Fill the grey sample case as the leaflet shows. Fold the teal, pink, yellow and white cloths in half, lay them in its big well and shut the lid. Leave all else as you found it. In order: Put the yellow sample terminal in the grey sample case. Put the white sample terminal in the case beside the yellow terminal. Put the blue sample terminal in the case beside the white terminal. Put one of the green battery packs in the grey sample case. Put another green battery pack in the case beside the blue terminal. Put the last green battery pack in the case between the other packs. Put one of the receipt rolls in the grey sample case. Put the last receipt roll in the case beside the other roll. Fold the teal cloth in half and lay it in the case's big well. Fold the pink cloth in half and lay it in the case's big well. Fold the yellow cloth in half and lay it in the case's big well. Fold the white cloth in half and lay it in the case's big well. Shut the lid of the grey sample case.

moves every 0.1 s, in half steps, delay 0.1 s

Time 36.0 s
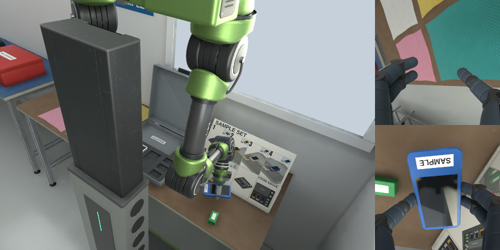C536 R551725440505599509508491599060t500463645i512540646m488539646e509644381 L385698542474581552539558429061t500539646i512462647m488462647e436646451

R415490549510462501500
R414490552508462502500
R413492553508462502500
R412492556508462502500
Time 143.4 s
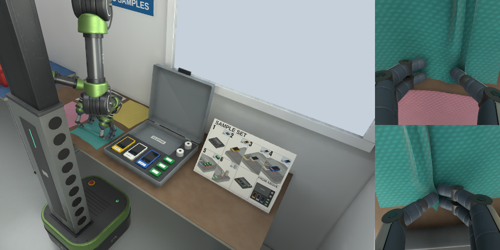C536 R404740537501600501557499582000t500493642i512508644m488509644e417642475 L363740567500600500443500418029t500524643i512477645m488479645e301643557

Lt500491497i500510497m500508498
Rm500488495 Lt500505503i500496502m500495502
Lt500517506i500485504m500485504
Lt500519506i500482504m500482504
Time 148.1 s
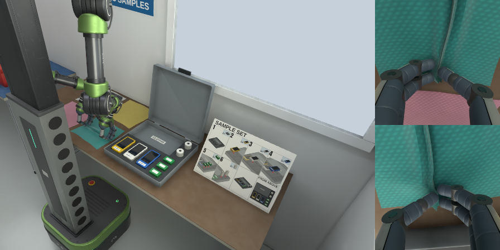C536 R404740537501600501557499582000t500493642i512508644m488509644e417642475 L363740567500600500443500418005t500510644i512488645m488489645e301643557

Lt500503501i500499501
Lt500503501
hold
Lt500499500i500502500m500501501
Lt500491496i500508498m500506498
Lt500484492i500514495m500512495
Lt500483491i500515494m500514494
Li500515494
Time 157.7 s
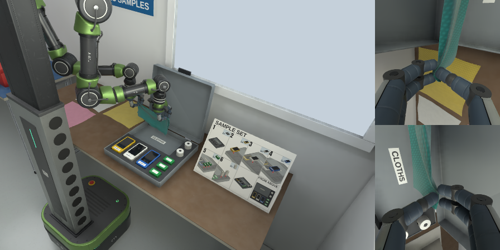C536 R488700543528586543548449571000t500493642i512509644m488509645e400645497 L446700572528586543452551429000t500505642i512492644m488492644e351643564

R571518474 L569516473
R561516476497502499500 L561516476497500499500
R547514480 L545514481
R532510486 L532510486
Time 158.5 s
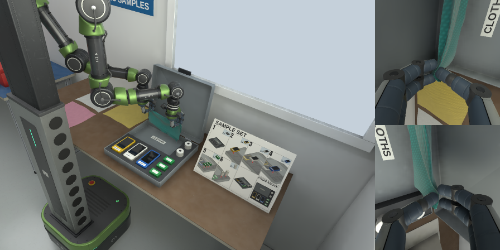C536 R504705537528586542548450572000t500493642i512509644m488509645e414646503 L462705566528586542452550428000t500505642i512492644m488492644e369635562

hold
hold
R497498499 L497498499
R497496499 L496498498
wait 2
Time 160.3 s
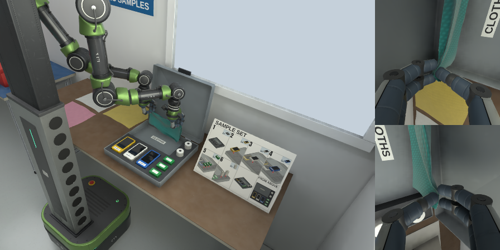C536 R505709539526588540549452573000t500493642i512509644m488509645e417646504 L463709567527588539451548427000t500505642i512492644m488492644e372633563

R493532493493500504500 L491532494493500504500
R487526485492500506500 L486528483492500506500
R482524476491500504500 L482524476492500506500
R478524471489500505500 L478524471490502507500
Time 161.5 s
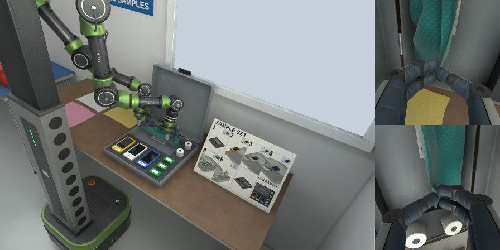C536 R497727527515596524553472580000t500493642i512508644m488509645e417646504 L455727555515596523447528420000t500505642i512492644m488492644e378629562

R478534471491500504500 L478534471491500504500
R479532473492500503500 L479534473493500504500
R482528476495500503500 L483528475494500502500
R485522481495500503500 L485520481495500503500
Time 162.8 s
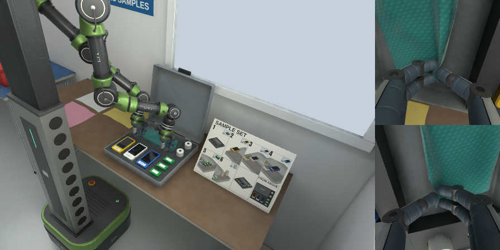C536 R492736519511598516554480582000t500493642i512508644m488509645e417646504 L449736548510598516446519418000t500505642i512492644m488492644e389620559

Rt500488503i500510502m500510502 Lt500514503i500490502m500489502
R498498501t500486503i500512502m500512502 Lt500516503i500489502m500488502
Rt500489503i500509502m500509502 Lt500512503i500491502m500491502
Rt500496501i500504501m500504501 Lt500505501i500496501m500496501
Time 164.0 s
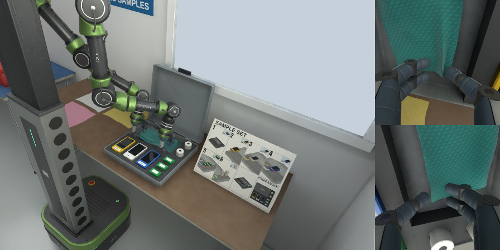C536 R491732518511598516554480582025t500479645i512520647m488520647e415647503 L449733547510598516446519418025t500521645i512480647m488480647e381627559

R484462487507500496500 L481462486507500496500
R476460492508500494500t500496500i500503500m500504500 L474460491508500494500t500504500i500496500m500496500
R466458503508500494500t500497500i500503500m500504500 L463458503508500494500t500503500
R452458518t500497500i500504500m500504500 L452458518507500496500t500503500i500496500m500496500
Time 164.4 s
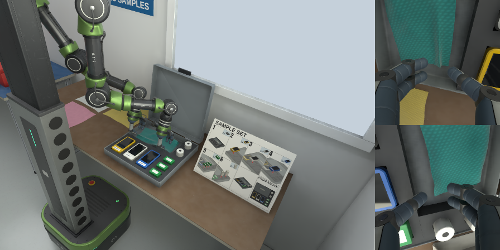C536 R488726516513597520554476581032t500475645i512523647m488523647e409646502 L446726545513597519446523419032t500525646i512476647m488477647e370634559

R434464535505500497500t500496500i500504500m500504500 L434464535505500497500t500504500i500496500m500496500
R420468549505500497500i500504500m500503500 L418470550505500497500m500496500
R406478561505500497500t500497500m500503500 L405478564505500497500t500503500i500497500
R398482567505500497500 L397484569505500497500
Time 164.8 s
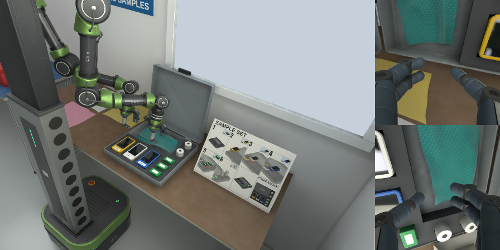C536 R477720522516596523553473580040t500471646i512528647m488528647e399645498 L435720551515596522447527420040t500529646i512472647m488472647e354641561

R393490570 L391490571
R389494572 L389494572
R388498573501500502500 L388498573
R387500572499500503500 L389502572499500503500
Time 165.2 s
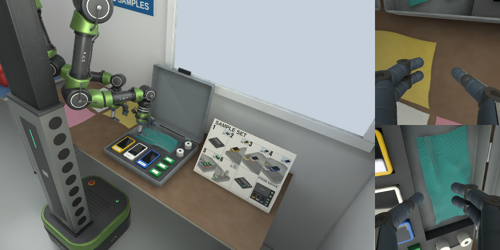C536 R459718535517596523553471580042t500470646i512529647m488529647e391642487 L416718563517596523447529420042t500530646i512471647m488471647e334646565

R388502570 L387504572
R388504570 L388504570
R388506570501500504500 L388506570499500503500
R390506569499500506500 L392506568497500502500
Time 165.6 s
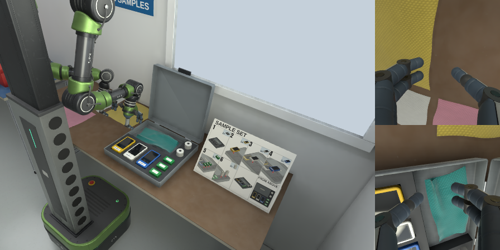C536 R440719547517596522553472580043t500470646i512529647m488529647e399641475 L397719576516596522446527420042t500530646i512471647m488471647e316646564

R393506567497500507500 L395506566
R398506564496498505500 L400506563498500504500
R407506558 L409506554
R419506548 L420506546
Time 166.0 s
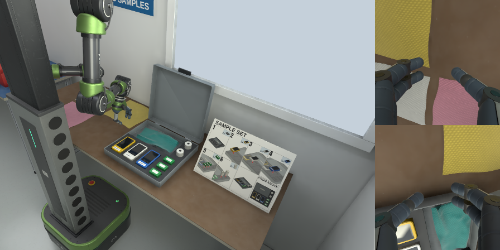C536 R422720558515597520554475580043t500470646i512529647m488529647e412642477 L379720587514597520446524420042t500530646i512471647m488471647e304644557

R446504531 L447504529
R472502516 L473502513
hold
hold
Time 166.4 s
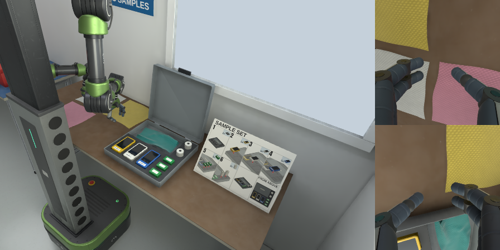C536 R413720563515597520554475581043t500470646i512529647m488529647e416644482 L371720592514597520446524420042t500530646i512471647m488471647e301643551

hold
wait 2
R500500500 L500500500
L503500501
hold
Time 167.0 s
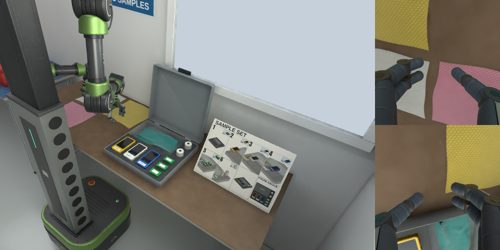C536 R413720564514597520554475581043t500470646i512529647m488529647e416644482 L371721592514597520446524420042t500530646i512471647m488471647e301643551

hold
hold
R484502508498502501500t500501500m500499500 L483502507498500501500i500501500
R465504519497502502500i500499500 L463504517497500502500t500499500m500501500
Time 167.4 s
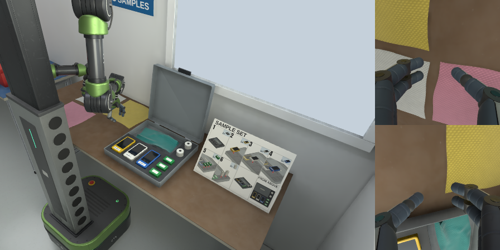C536 R413721564514597520554475581043t500470646i512529647m488529647e416644482 L371721592514597520446524420042t500530646i512471647m488471647e302643551

R436508531495500503500 L436508531495500503500
R416512537493500504500t500501500m500499500 L419512540493500504500
R403516542493500507500t500501500i500499500 L405516542492500506500t500499500i500501500m500501500
R398518542490502509500m500499500 L400520541490500507500
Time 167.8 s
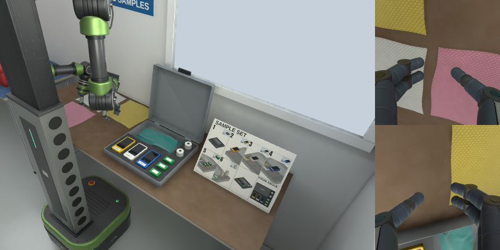C536 R402722569513598517555479581041t500471646i512528647m488528647e418645489 L360722598512598517445520419041t500529646i512472647m488472647e303642546

R399520539490502509500t500504499i500496499m500496499 L399522539490500509500t500496499i500504499m500503499
R396522536488502511500t500501500i500499500m500499500 L399522537490502509500t500499500i500501500m500501500
R396524532490500509500t500504499i500497499m500497499 L397522533490502509500t500496499i500503499m500503499
R395524530490500509500t500500501i500500501m500499500 L395522530490502509500t500501500i500499500m500499500
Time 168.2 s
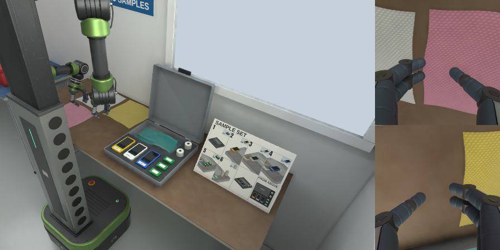C536 R385726576508599511556487582036t500473645i512526646m488526647e416647503 L343726605508599510444513418037t500527645i512474646m488474646e311642540

R394522526490500509500 L394524526491500511500t500497500i500503500m500502500
R392522519490502509500t500499500i500500501 L394524521491500511500t500501500i500499500m500499500
R393524509491502508500i500499500 L394526511492500510500t500497500i500502500m500502500
R395526501491502508500 L396528503493502507500t500501500i500500501m500500501
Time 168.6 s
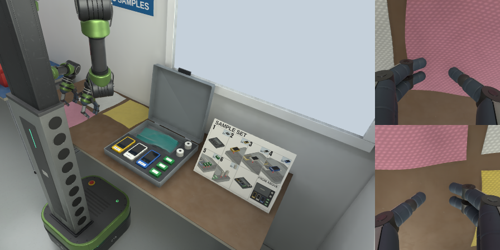C536 R366730580504600504557494582035t500473646i512526647m488525646e410645517 L325730609504600503443505418034t500526645i512475646m488474646e320643541

R406528489t500501500 L406530489494502506500
R420530482496500505500 L420530482496502505500
R443530476 L441530477
R464526479 L462526480i500500499
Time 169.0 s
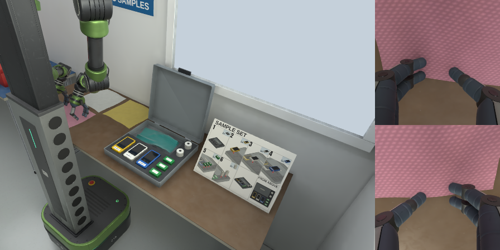C536 R350736579501600501558499582034t500474645i512525647m488525646e402643526 L309736608502600500443501418035t500526645i512475647m488474647e326644544

R482522483 L481522486
R493516493 L493516493
R499512496 L499510498
R501508497 L500508500
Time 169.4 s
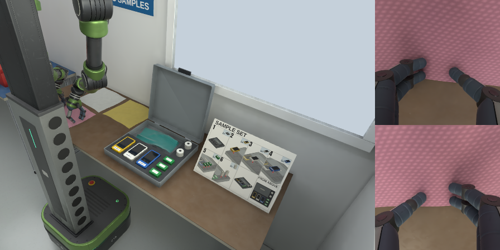C536 R346739576500600501558499582034t500474645i512525647m488525646e399642528 L305739606501600500442500418035t500526645i512475646m488474647e328644544

hold
hold
Rt500499500
hold
Ri500500499
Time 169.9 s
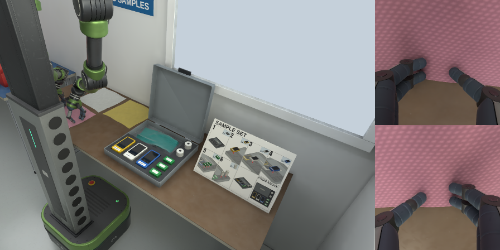C536 R346740576500600501558499582034t500474645i512525646m488525646e399642528 L305740606501600500442501418034t500526645i512475646m488475646e328644544

Ri500499499 Lt500498500i500502500m500502500
R502506499t500504499i500496499m500497499 Lt500497500
Rt500510497i500491498m500492498 L500504500m500503500
R503506501t500517494i500486496m500486496 Lt500496499i500503500m500503500
R503504501t500521492i500485495m500482495 L500504500t500488496i500510498m500510498
R503504501t500516494i500487496m500483495 L500504500t500480492i500517495m500516495
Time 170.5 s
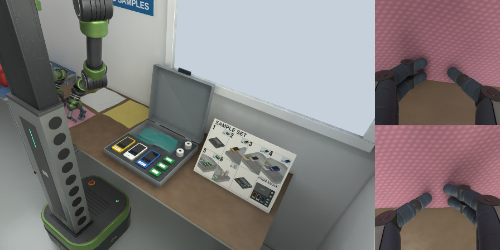C536 R347740577500600501558499582014t500486641i512514643m488519644e399642529 L305740606501600500442501418029t500523645i512477646m488477646e328644545

Rt500507498i500493498m500490498 L502504499t500480492i500518494m500518494
R501500502t500487508i500509505m500509505 L503502501t500486495i500513496m500515496
R503498501t500490507i500507505m500507505 Li500508498m500509498
Rt500490506i500507504m500507504 L503500501t500497500i500505500m500506500
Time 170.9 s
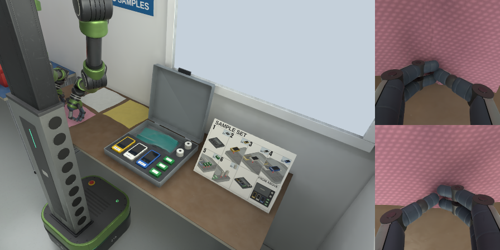C536 R347740577500600500558500582002t500490642i512509643m488509643e399641529 L305740606500600500442500418000t500503638i512494641m488493642e327644545

R506502501t500499501i500502501m500502502 L503500501t500497501
Rt500506498i500496499m500496499 L504502502t500497501i500503500m500504500
R506504501t500511495i500492497m500493497 Lt500498500i500502500m500503500
Rt500509496i500493498m500494498 Lt500500501i500501501m500501501
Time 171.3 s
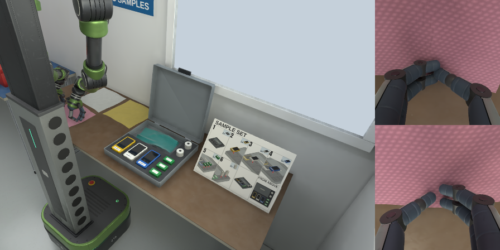C536 R347740578500600501558499582002t500491643i512510644m488509644e399641529 L306740607500600500442500418000t500503640i512495643m488495643e327644546

Rt500504499i500496499m500496500 Lt500511505i500491504m500491504
Rt500500501i500500501m500499501 Li500489505m500489505
Rt500506498i500496499m500495499 Lt500503504i500498504m500497504
Rt500513493i500490496m500489496
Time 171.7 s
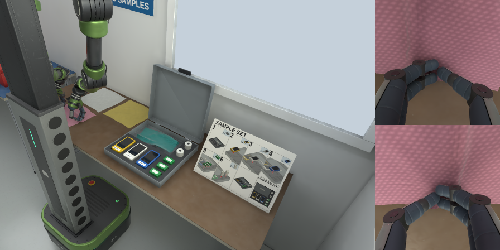C536 R347740578500600501557499582000t500494642i512506644m488506644e399641529 L306740607500600500442500418000t500509643i512492645m488493644e327644546

Rt500514493i500489496 Li500502502m500501502
Ri500490496m500490496 Lt500497501i500504501m500503501
Rm500490496 Lt500496500i500505500m500504500
Rt500493505i500503503m500504503 Lt500501500i500506500m500505500
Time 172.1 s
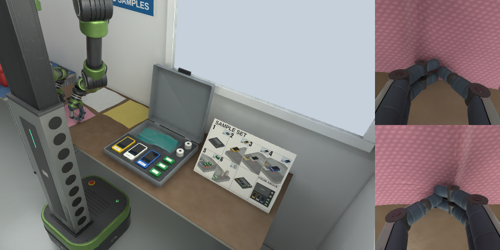C536 R347740578500600501558499582000t500498640i512503643m488503643e399641530 L306739607500600500442500418000t500509646i512494647m488495647e327644546

R499500498t500495505i500502503m500502503 Lt500495498i500505498m500503499
Rt500497504i500501503m500501503 Lt500486493i500512494m500509495
Rt500500502i500499502m500500502 Lt500478488i500517491m500514492
Rt500501502i500498501m500498502 Lt500477487i500517490m500515491
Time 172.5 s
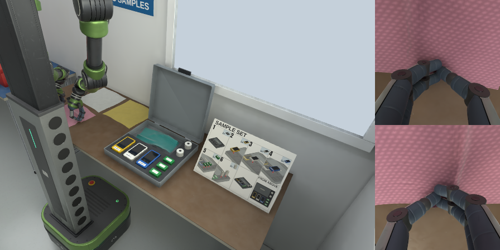C536 R347740578500600501558499582000t500496644i512504646m488504645e399641529 L306740607500600500442500418000t500506644i512499646m488499645e327644546

Rt500502501i500496501m500497501 Li500515492m500514492
Rt500503501m500496501 Lt500481489i500514492
Rt500508496i500493497m500493497
Rt500517490i500486492m500486493
Rt500524485i500480489m500481489
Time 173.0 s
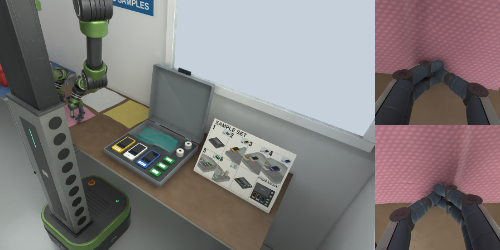C536 R347739578500600501558499582000t500496646i512502647m488503647e399641529 L306740607500600500442500418000t500503643i512501645m488500644e327645546

Lt500482490
Rt500520488m500482491
Ri500482490
hold
hold
R500500500500500500500 L500500500
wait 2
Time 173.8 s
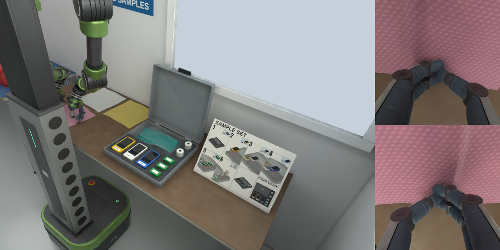C536 R348740578501600501558499582000t500500644i512501646m488501646e399641529 L306740607500600500442500418000t500503643i512501645m488500644e327645546

R499500498
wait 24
R502496499 L501492497
R502490499498500501500m500483491 L501486497i500513493m500513493
R500488500t500512493i500489494m500490494 L503484498t500489494i500507496m500507496
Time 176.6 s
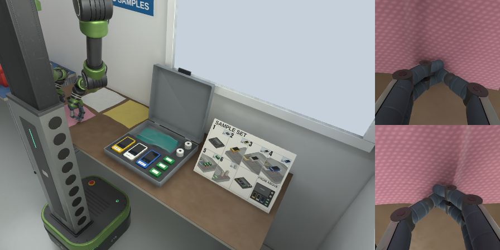C536 R347739578500600501558499582000t500500644i512501646m488501646e399641529 L306740607500600500442500418000t500503643i512501645m488500644e327644546

R500488500499502503500t500502498i500497498m500498498 L506486498501502502500t500499499i500498499m500498499
R499490498t500486501i500512500m500512500 L507490500t500515503i500483502m500483502
R502494499500502500500t500494501i500505500m500505500 L507492500t500507503i500492502m500492502
Rt500487502i500512501m500512501 L507496500500502500500t500514502i500486502m500486502
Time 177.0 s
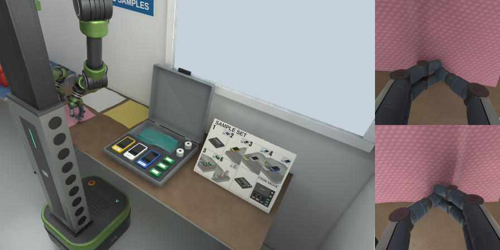C536 R347738578499600500558500581000t500497644i512503646m488504646e400642528 L307738607500600500442500419000t500506643i512496645m488496645e327644544

R500498500502502499500t500494501i500505501m500505501 L509498499t500505500i500495500m500495500
R500500500t500488500i500512500m500512500 L507500500t500511500i500488500m500488500
R500502500500502500500t500497500i500504500m500503500 Lt500503500i500497500m500497500
R501504497t500490500i500510500m500510500 L502502499t500509500i500490500m500490500
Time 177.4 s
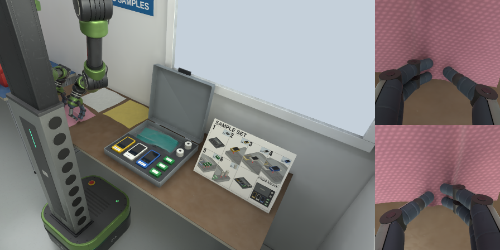C536 R347737579500600501559500581013t500484645i512514647m488514647e400642528 L308737607500600500441500419018t500518645i512484647m488483646e326644544

R501504497t500485500i500516500m500515500 L502504499t500514500i500485500m500486500
Rt500484500i500516500m500516500 Li500486500
Rt500488500 Lm500491500
Rt500492500
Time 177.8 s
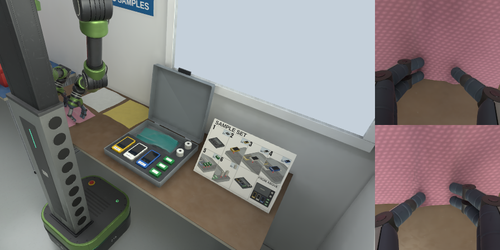C536 R347738579500600500559500581042t500470645i512529647m488528647e399642529 L308738608500600500441500419045t500532646i512469647m488470647e326644545

Rt500494500
Rm500501500
hold
Rt500499500
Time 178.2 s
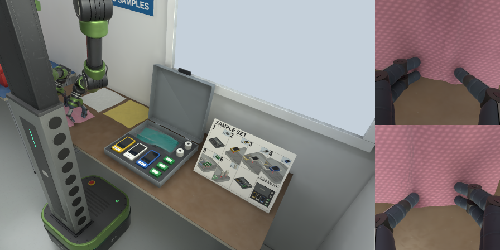C536 R347738578500600500559500581055t500462645i512534647m488534647e399642529 L308738608500600500441500419052t500535646i512466647m488466647e326644545

L501498497
Rt500501500 L501498494
R502500496
Rt500502500
Rt500502500
R501498497
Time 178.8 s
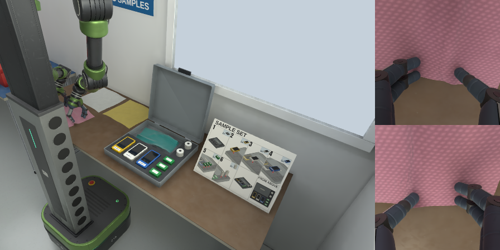C536 R347738578500600500559500581054t500463645i512534647m488534647e400642529 L308738607500600500441500419052t500535646i512466647m488466647e326644544

hold
R498496497t500502500i500498500m500498500 L500498500500502500500
R497490495500502500500t500505499i500496499m500496499 L500498500500504500500
R493486490500506500500t500501500i500499500m500499500 L501498497500506500500
R490486485502510499500t500506499i500495499m500496499 L501500497502508499500
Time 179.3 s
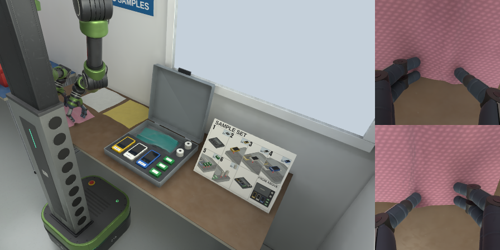C536 R347737578500600500560500580048t500467645i512531646m488531646e400642528 L308738607500600500440500420052t500535646i512466647m488466647e326644544

R487492480502512499500t500502500i500498500m500498500 L502500496502512499500
R483500478503512501500t500503500i500497500m500497500 L502500496502512499500
R484508480501510502500t500509498i500493499m500493499 L502502496500512500500
R490516485500508500500t500501500i500499500m500499500 L501504497
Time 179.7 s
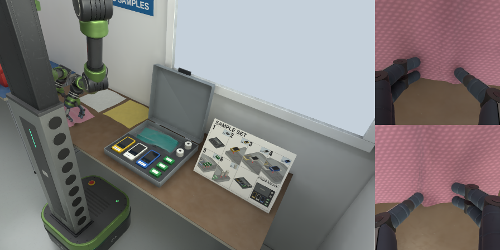C536 R345736575500600501565499576042t500470645i512529646m488529646e401643525 L308738607501600501435501424052t500535646i512466647m488466647e326644543

R496518493t500499501m500501501 L501506497
R498516497i500503501 L502508499
R499514498t500498501 L502508499
R501510497 L502508499
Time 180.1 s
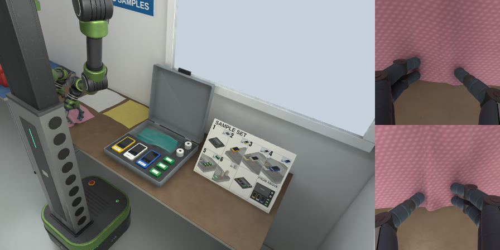C536 R343739574501600501567499574040t500471645i512528646m488528647e400643525 L308739607500600500433500426052t500535646i512466647m488466647e326644543

R501506497
R501506497
L499504498
Rt500499500
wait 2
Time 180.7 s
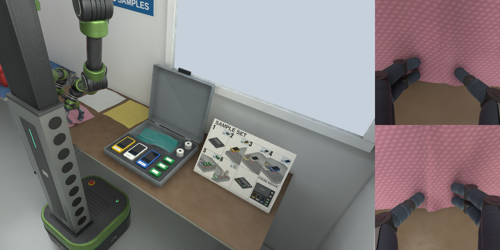C536 R343739574501600501567499574041t500471645i512528647m488529647e400642526 L308740607500600500433500426052t500535646i512466647m488466646e326644544

Rt500498501 Lt500498500i500502500m500501500
Lt500493499i500505499m500505500
Lt500489498i500509499m500508499
Lt500488497i500509498m500509498
Lt500488497i500510498m500513498
Lt500494499i500506499m500510499
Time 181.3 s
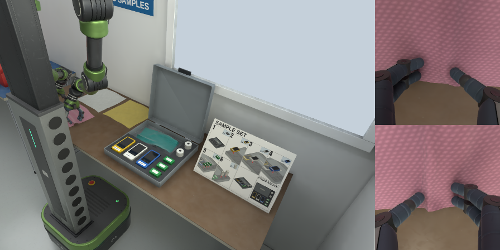C536 R343739574500600500567499574041t500471645i512528647m488529647e400642526 L308740607501600501433501426038t500526644i512473646m488469646e326644544

Rt500499501 Li500503500
R499506496t500503499i500497499m500497499 Lt500501501i500501501m500504500
Rt500507499i500494499m500494499 Lt500502502i500500501m500503501
Lt500503502i500499501m500502501
